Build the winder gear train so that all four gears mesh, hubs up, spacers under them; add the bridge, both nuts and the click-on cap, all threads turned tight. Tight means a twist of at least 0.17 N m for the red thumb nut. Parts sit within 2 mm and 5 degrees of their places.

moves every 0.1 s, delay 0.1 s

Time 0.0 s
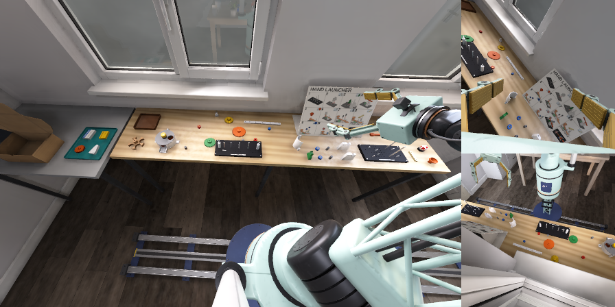C558 R625617370477556580574457552176e617457282

hold
B500497503
B500489510
B500479521
B499468532
B498458541
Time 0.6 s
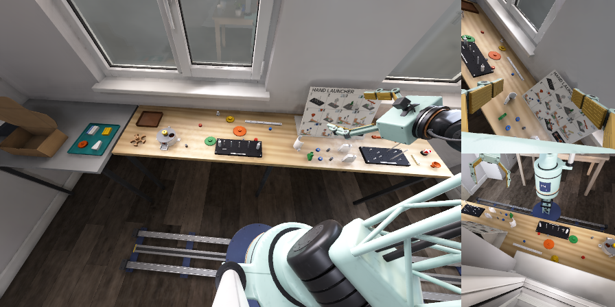C558 R625617370477556580574457551176e617457282

B497449548
B495442555
B492438560
B489435563
B486435563
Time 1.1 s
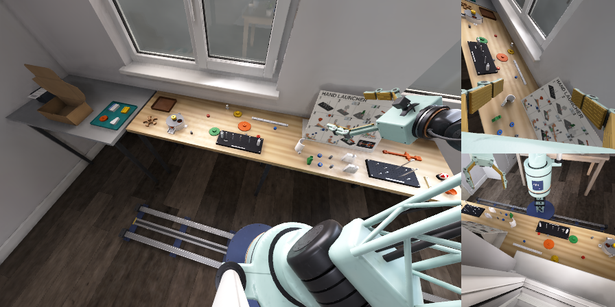C558 R625617370477556580574457552176e616457282

B483436563
B481440560
B480446556
B480454549
B482462541
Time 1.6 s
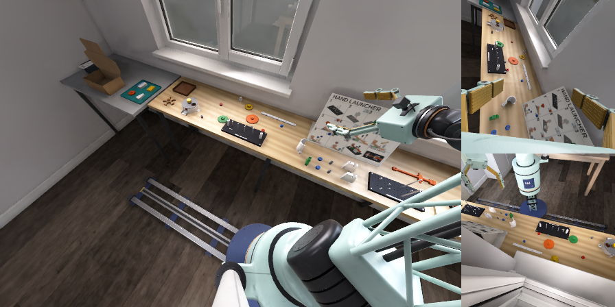C558 R625617370477556580574457552176e616457282

B485471532
B489481522
B495490511
hold
hold
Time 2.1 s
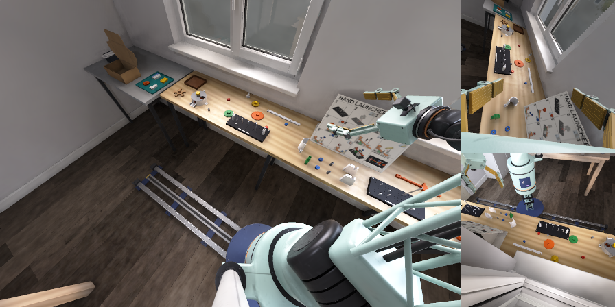C558 R625617370477556580574457552176e616458282

hold
hold
hold
R499501501500499500460
R495504505498496498460
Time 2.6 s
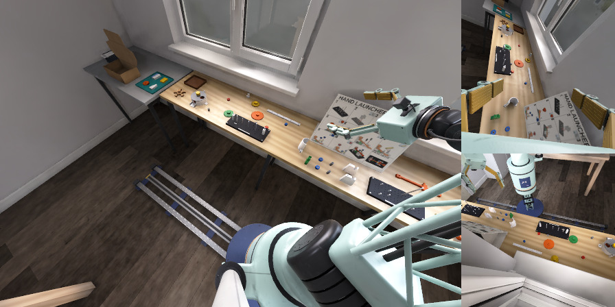C558 R625617370476556580574457552176e617458283

R489509510495492496460
R479516518491485492500
R472522524488480489460
R468525528488478488460
R468524528489478487460
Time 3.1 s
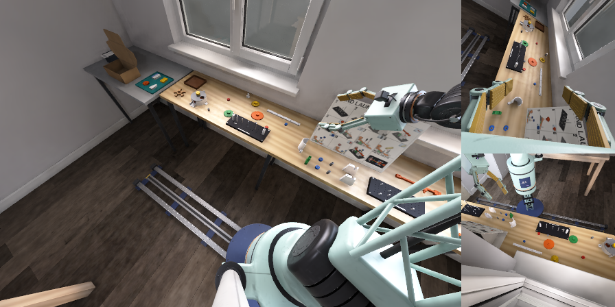C558 R614627380465571561549458577136e610459294

R469525528490479487460
R467525529492479487460
R467526529493479487460
R466527530494479487460
R465527531495479488469
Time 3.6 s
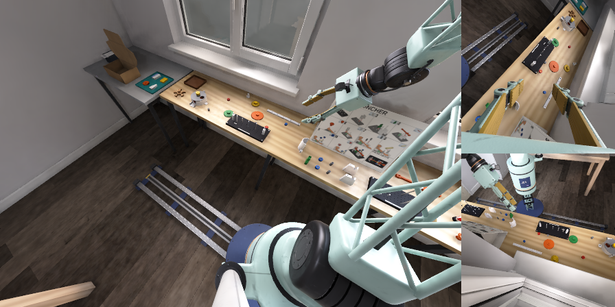C558 R596641396464587534504465594069e599465316

R465527531496480488500
R465527531497480489500
R465527531498480490500
R466527531498481490500
R465527531499482490500
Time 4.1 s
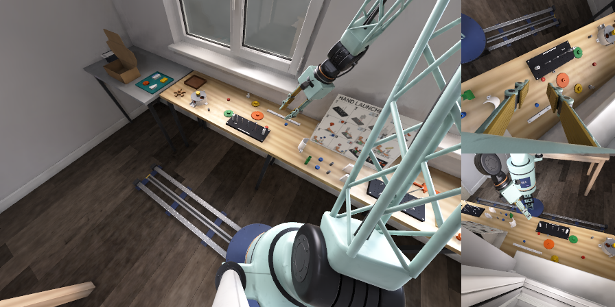C558 R578656413473595514462476589052e584476338

R465527531500482490500
R466527531499482490500
R465527530499482490500
R465528531500482490500
R466528530501483490500
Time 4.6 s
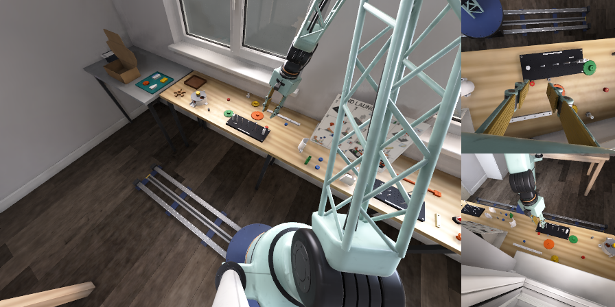C558 R559670429488599503430489571052e565491357

R468527529501484490500
R475528523501488492500
R484529514500492495500
R493523505500496497500
R498516501
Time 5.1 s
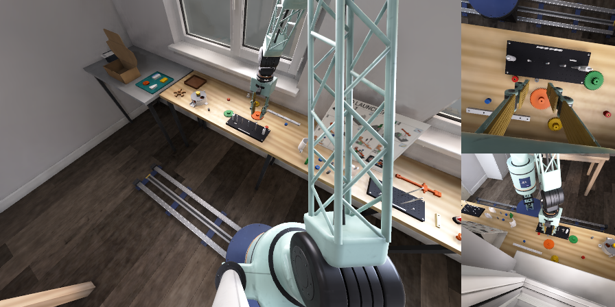C558 R548684440500600499417501555052e551505369

R500508499
R501504499
hold
hold
hold
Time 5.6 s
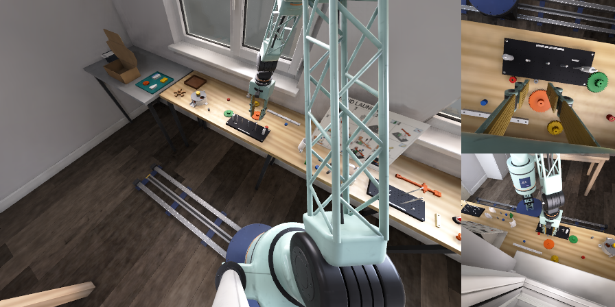C558 R548687440500600500417500556052e551506370

hold
hold
R503505501499500500482
R505511501
R506516501
R505516500
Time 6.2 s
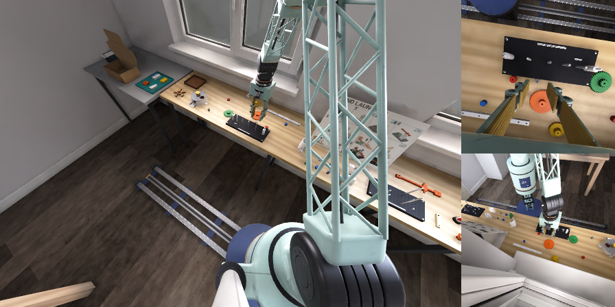C558 R550691440500600499417501556039e552510373

R503516500
R501516500
R500514500
R500513500
R500510500
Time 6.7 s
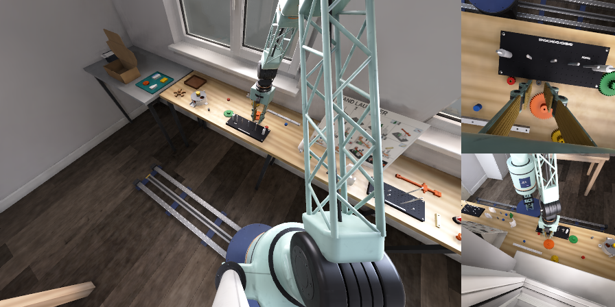C558 R550699440500600499417501556034e553515376

R500506500
R500502500
hold
hold
hold
R500500500500500500466
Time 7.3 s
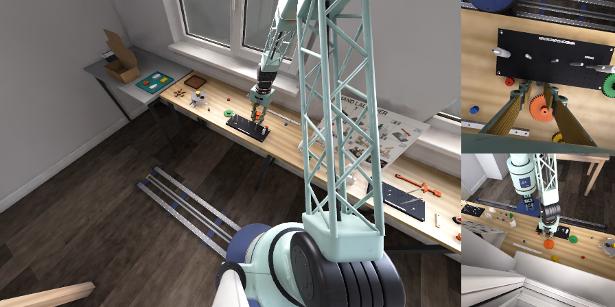C558 R550700440500600499417500556034e552516377

hold
hold
hold
hold
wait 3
R500492500
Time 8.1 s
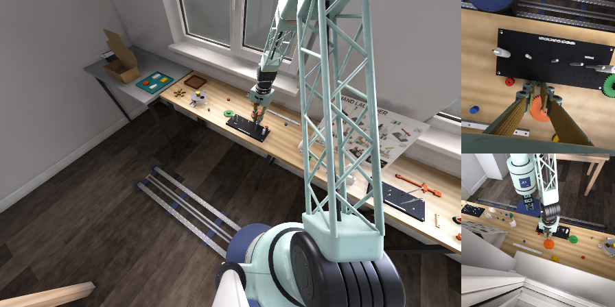C558 R550700440500600499417500556015e552516377

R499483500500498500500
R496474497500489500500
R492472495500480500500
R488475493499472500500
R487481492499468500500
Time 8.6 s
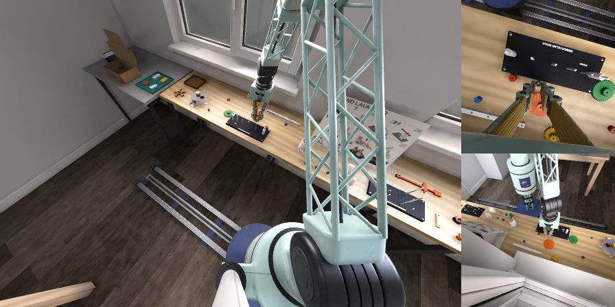C558 R548689439500600501407500537015e551507371

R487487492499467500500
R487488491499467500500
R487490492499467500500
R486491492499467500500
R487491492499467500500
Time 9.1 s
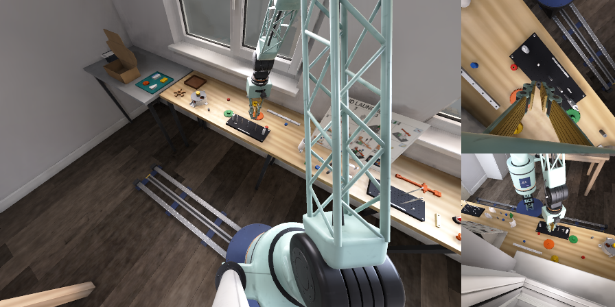C558 R541682434501600500403501476014e546501366

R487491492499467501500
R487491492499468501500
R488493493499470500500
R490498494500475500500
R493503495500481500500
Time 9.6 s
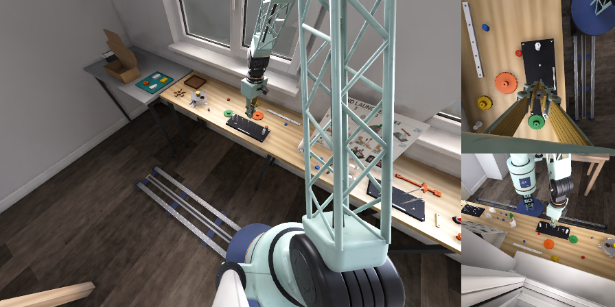C558 R534678430501600500432501426007e542497362

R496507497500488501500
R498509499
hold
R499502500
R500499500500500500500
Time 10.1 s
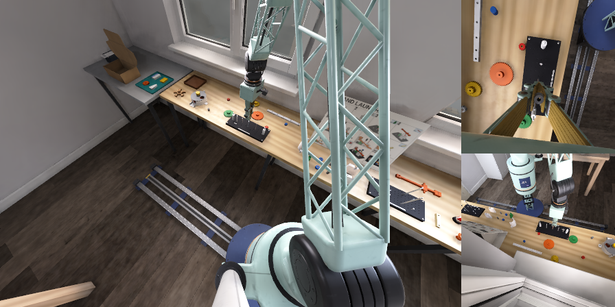C558 R533681429500600500444500417007e541499363

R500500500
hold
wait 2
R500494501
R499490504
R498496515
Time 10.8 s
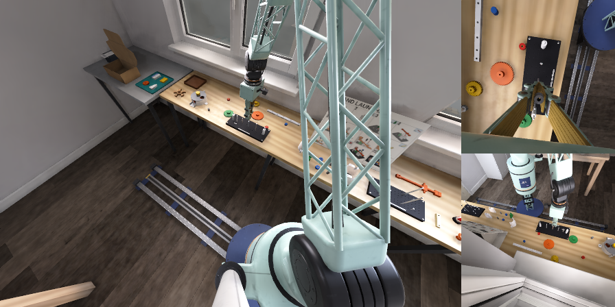C558 R532679430500600500444500417007e541498363

R496508528
R495518539
R494521544
R494524546
R494525546
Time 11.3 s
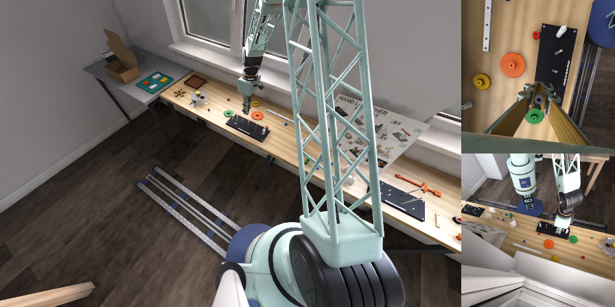C558 R530687449500600497444498417007e540514374

R494523543
R495521539
R496519529
R498519519
R499516509
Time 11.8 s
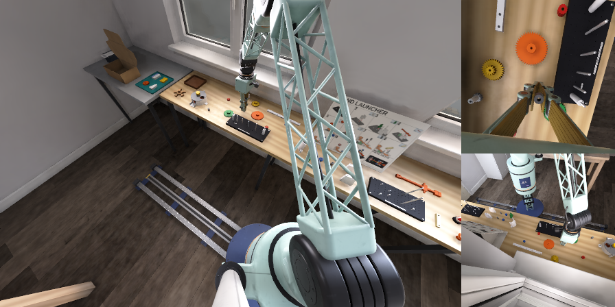C558 R528698467500600498444498417007e538531384

R499511503
R500505499
R500502500501499500510
R500500500
hold
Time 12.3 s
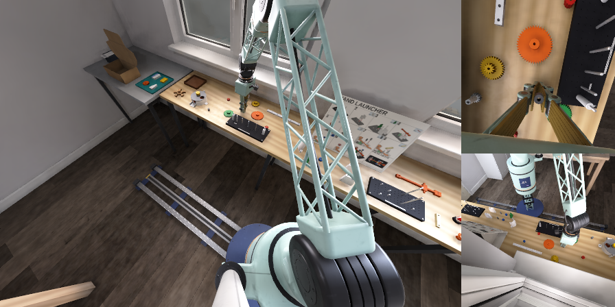C558 R528701467500600500445500417010e538532385

hold
hold
R500500500500501500492
hold
hold
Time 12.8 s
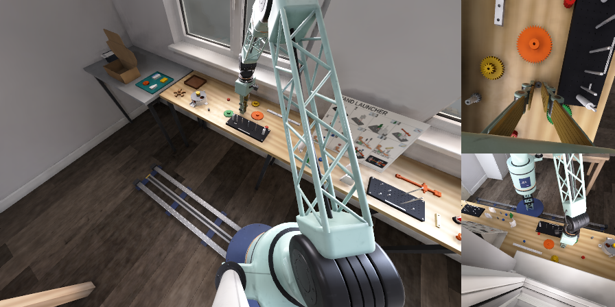C558 R527701467500600500444500417020e538532385

hold
hold
hold
R500500500500500500511
hold
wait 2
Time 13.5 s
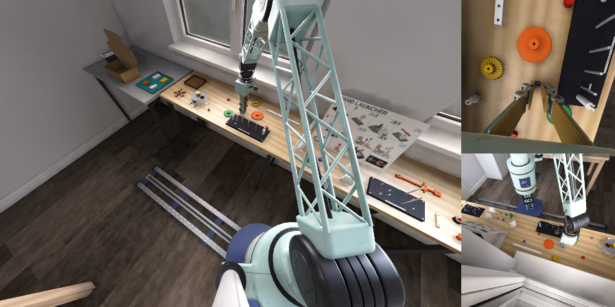C558 R527701467500600500444500417026e538532385

R502500499
R505499496
R506499495
hold
hold
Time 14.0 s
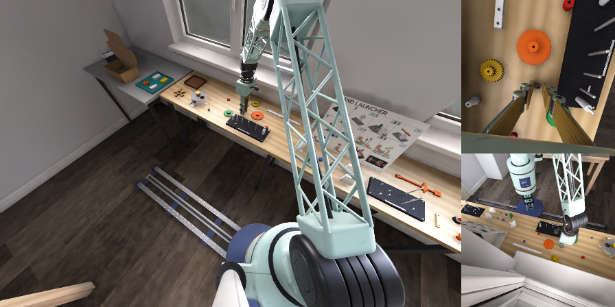C558 R529701466500600500444500417026e539531385

hold
hold
R500500500500500500474
hold
hold
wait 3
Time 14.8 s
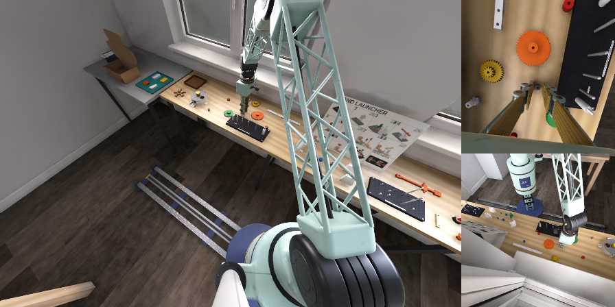C558 R529701466500600500444500417026e539531384

hold
hold
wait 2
R500493500
R501486497
R503478484
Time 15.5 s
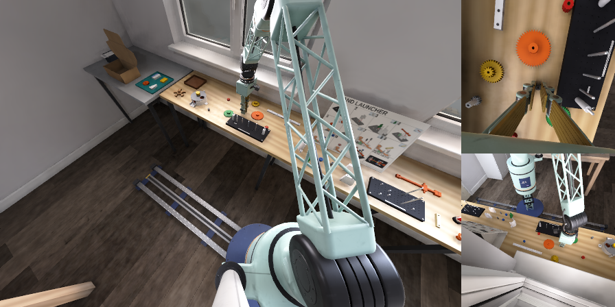C558 R529699466500600500444500417014e539529383

R504475471
R505475460
R506477456
R507479455
R507479455
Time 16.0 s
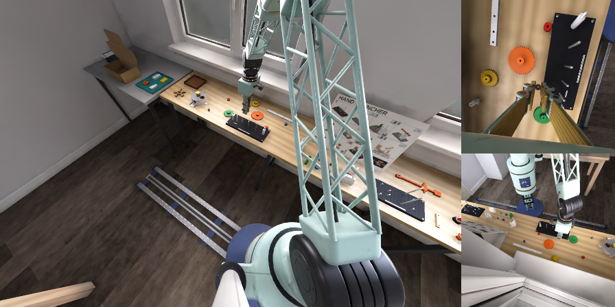C558 R532687448500600503444502417014e541508371

R506481459
R505485464
R504492473
R503500481
R501507490
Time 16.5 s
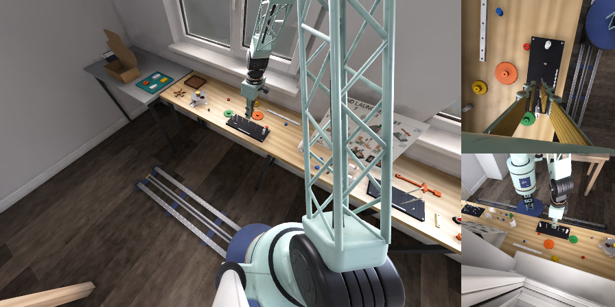C558 R534679430500600502444502417014e543497362

R500509496
hold
hold
hold
hold
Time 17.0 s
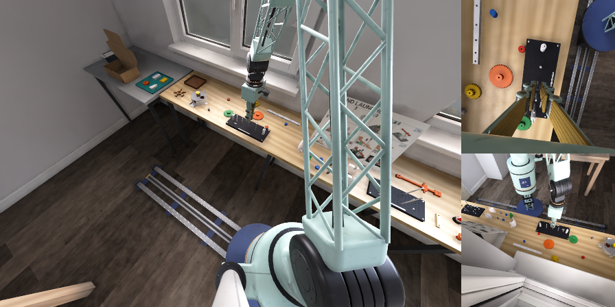C558 R535681428500600500444500417014e542498363

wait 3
R500501500
R500503500
R500505501
R500506501
R500506500
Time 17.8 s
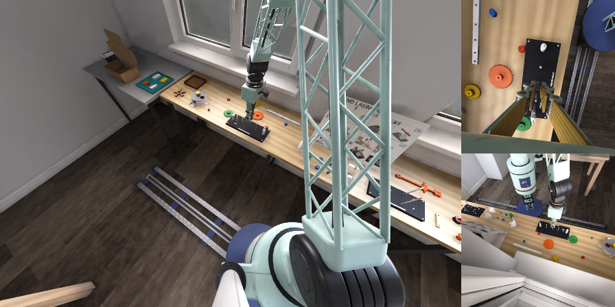C558 R535683428500600500444500417014e542500364

R500505500
R500504500
hold
hold
hold
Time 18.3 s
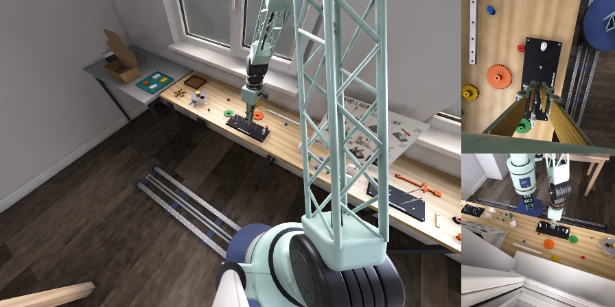C558 R535685428500600500444500417014e542501365

R500506500
R500513500
R500520500
R500521500
R500519500
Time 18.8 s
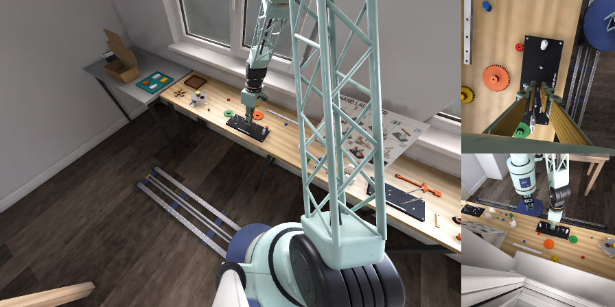C558 R534692428500600499444500417014e541506369

R501515500
R500510500
R500505500
R500502500
hold
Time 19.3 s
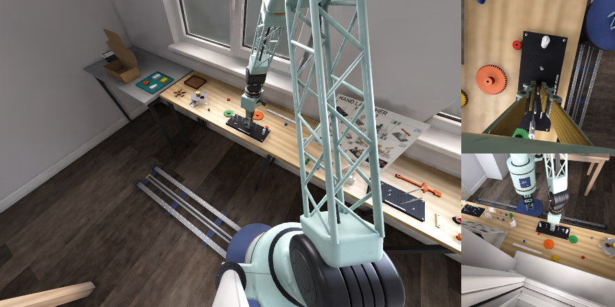C558 R535697428500600500444500417014e541509371

hold
R500501500499500500511
hold
hold
hold
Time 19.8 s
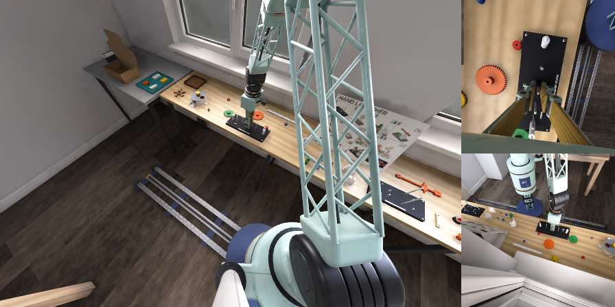C558 R535697428500600499444499417025e541509372

hold
hold
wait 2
R500492500501500500500
R499483501502499500500
R494470502504495498500
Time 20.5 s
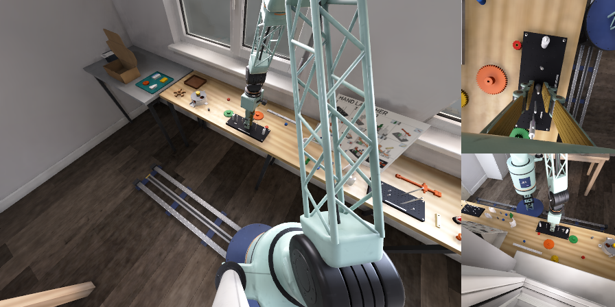C558 R534694428500600501444501417026e541506370

R487463504505490496527
R473466507506481492500
R463476512506473489500
R456488514505469486500
R456493515506469485500
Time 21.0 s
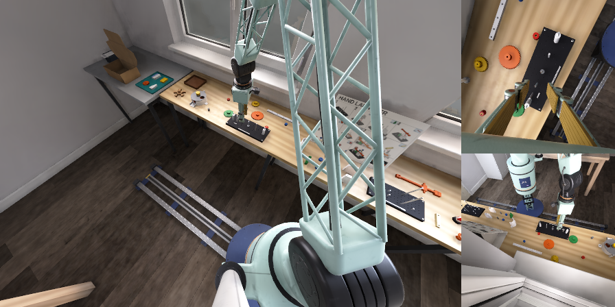C558 R520679433511598513480515403053e526497359

R456497515506470485500
R456499514506470486500
R455499514507470486500
R455498515507471485500
R455498515508472484500
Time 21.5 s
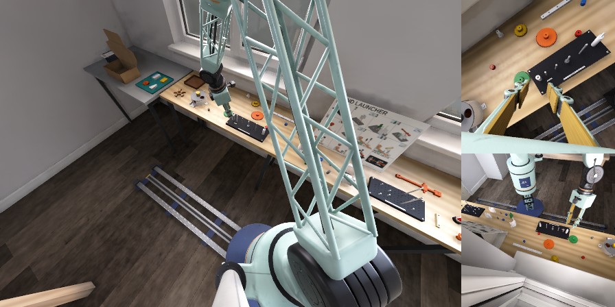C558 R497678440524592532538522410053e504501355

R456499515509472483500
R456499514510472482500
R456498515511473481500
R455498515513474480500
R456499516515474480500
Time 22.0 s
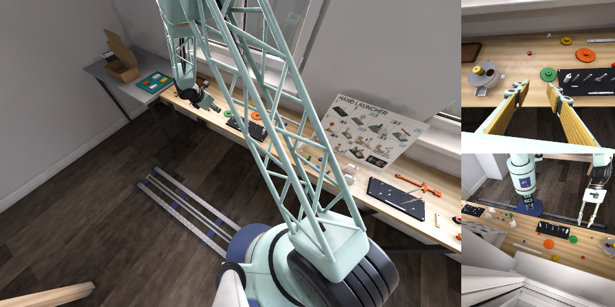C558 R474677448529576559582512444053e482510350

R460505518517476482500
R466513521516480485500
R478520520512487490500
R491522517508493495500
R500518512
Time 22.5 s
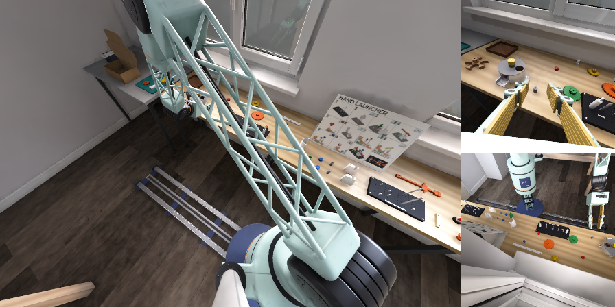C558 R459683458525555580596499471053e468529353

R502513506502499500500
R502505503
hold
R501501500
hold
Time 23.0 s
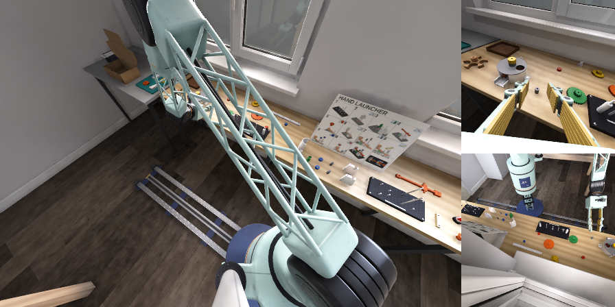C558 R460687460524554581596500471053e467532355

hold
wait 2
R502506505500500500484
R503512510
R504518514
R504518515
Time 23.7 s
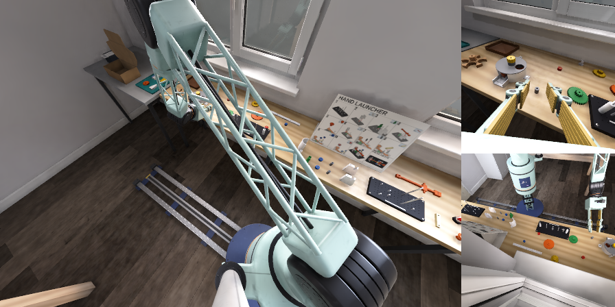C558 R461690462525554581596500471037e468537358

R505519514
R504517513
R503511509
R502507506
hold
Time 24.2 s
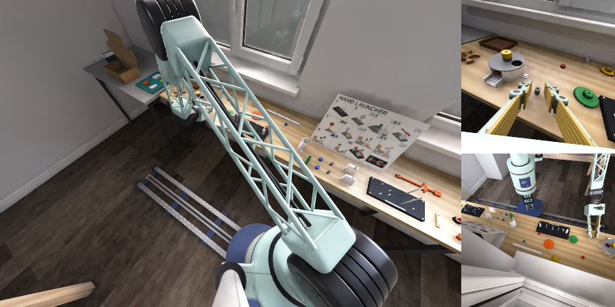C558 R463699469525554581596500471037e469545363

hold
R500500500
hold
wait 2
R500500500500500500464
hold
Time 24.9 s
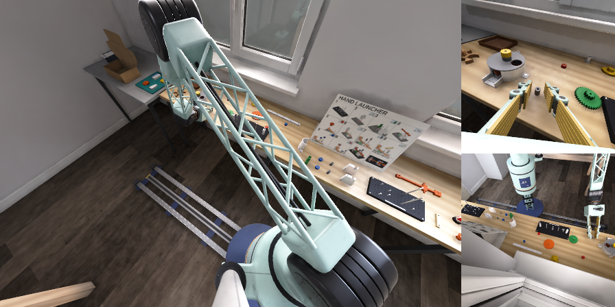C558 R463699469524554581596500471037e469545363

hold
hold
hold
hold
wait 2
R500492500
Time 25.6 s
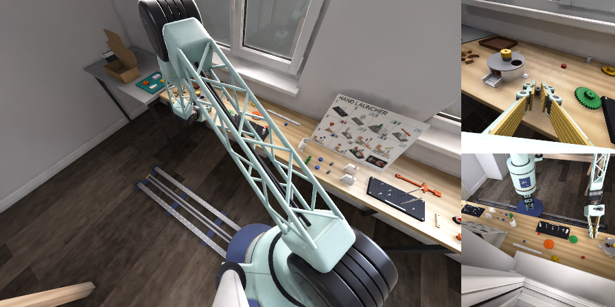C558 R463699469524554581596500471014e469545363

R501482500
R503467498
R508459495500501500500
R520460487500503500500
R533469480500504500500
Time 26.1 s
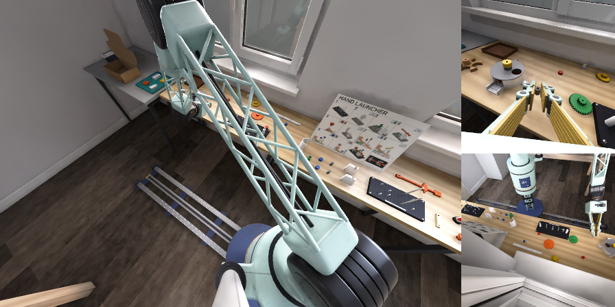C558 R465685467524553581596501471014e474530359

R541481475500505499500
R544490473500506499500
R546496472499507498500
R547498472500508499500
R547498471500508499500
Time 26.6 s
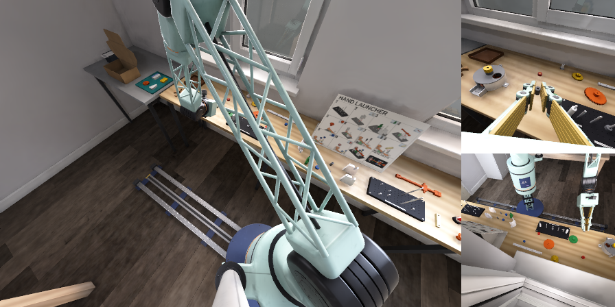C558 R487676454529553579594501465014e483518357

R547499471499507498500
R547498471499507498500
R546498471500507499500
R546498471500507499500
R547498471499507499500
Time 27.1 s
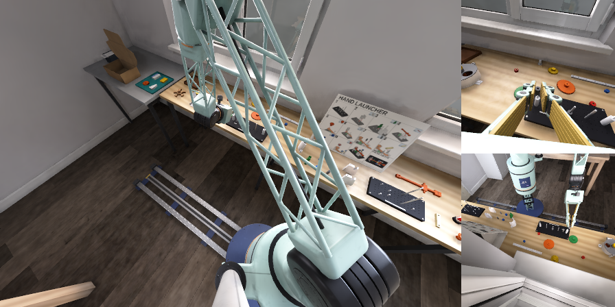C558 R511675438536553576590501456014e491513358

R547498471499507499500
R546498471500507498500
R546499472500507498500
R542499474500507499500
R534503479
